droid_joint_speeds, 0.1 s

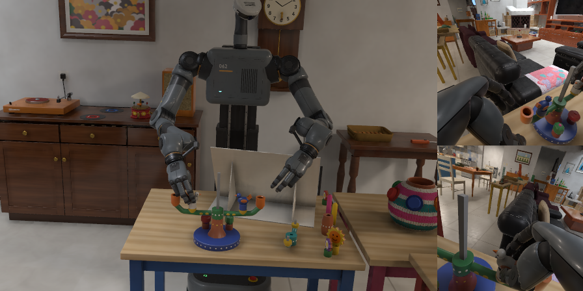R joints 27 24 -28 81 31 -43 35, 692 -123 154, 11 41 -91, 99 2 13, 15, tips 17 31 123, 25 63 125, 6 61 125, -14 43 56. L joints 27 32 -16 87 61 -61 19, 658 170 216, -10 -55 -83, -99 17 1, 55, tips 17 -11 124, 27 -82 125, 6 -83 124, -13 -40 67. Torso joints 736. Base. Camera 2115 69 754, -96 -7 -28, -8 100 3

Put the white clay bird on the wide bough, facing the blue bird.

[0.00, 0.00, 0.00, 0.00, 0.00, 0.00, 0.00, 0.99, -0.016, -0.148, 0.059, 0.010, 0.090, 0.036, 0.000, 0.071, 0.040, 0.000, 0.000, 0.000, 0.00, 0.00, 0.00, 0.00, 0.00, 0.00, 0.00, 0.43, 0.000, 0.000, 0.000, 0.000, 0.000, 0.000, 0.000, 0.000, 0.000, 0.000, 0.000, 0.000, 0.000, 0.000, 0.000, 0.00]
